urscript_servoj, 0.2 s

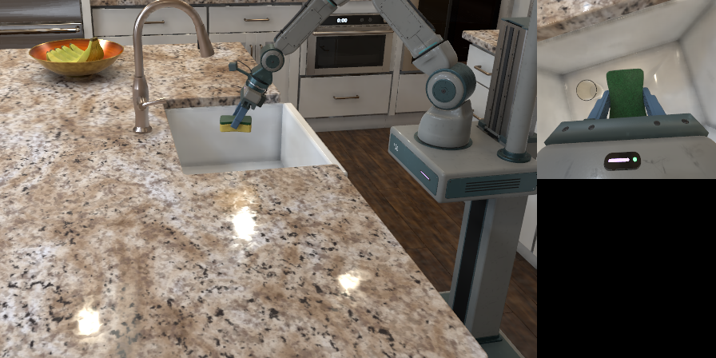R joints 45 40 23 102 -23 13 2, 616 -268 281, 46 -9 -88, -20 -98 0, 55. Torso joints 559. Camera 989 1643 1012, -22 -88 -43, -97 23 3
servoj([0.7929, 0.7066, 0.3955, 1.7888, -0.4078, 0.2319, 0.0303])
rq_move(127)
set_torso([0.559])

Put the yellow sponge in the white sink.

servoj([0.8374, 0.8192, 0.3838, 1.7042, -0.4273, 0.2046, -0.0185])
rq_move(129)
